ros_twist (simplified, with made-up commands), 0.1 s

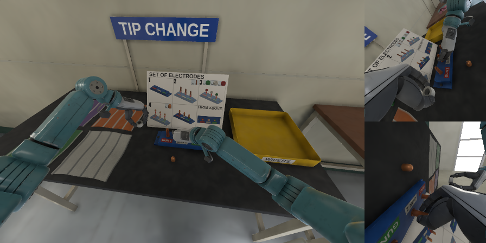R 565 -103 61, 72 -19 -67, 27 96 2, 11, tips 15 33 124, 21 58 125, 3 60 125. L 601 84 142, 0 0 -100, -43 91 0, 22, tips 15 -28 124, 21 -65 125, 4 -64 125. Base. Head -12 43. Camera 153 -17 537, 72 -15 -68, -20 -98 0

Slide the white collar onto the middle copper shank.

right_twist: {linear: {x: 0.000, y: 0.000, z: 0.000}, angular: {x: 0.00, y: 0.00, z: 0.00}}
right_gripper: {position: 0.014}
right_thumb: {thumb_x: 0.003, thumb_y: -0.026, thumb_z: 0.004}
right_index: {index_x: 0.000, index_y: 0.013, index_z: 0.001}
right_middle: {middle_x: 0.000, middle_y: 0.000, middle_z: 0.000}
left_twist: {linear: {x: 0.000, y: 0.000, z: 0.000}, angular: {x: 0.00, y: 0.00, z: 0.00}}
left_gripper: {position: 0.006}
left_thumb: {thumb_x: 0.000, thumb_y: 0.000, thumb_z: 0.000}
left_index: {index_x: 0.000, index_y: 0.000, index_z: 0.000}
left_middle: {middle_x: 0.000, middle_y: 0.000, middle_z: 0.000}
cmd_vel: {linear: {x: 0.000, y: 0.000}, angular: {z: 0.00}}
head: {pan: 0.00, tilt: 0.00}
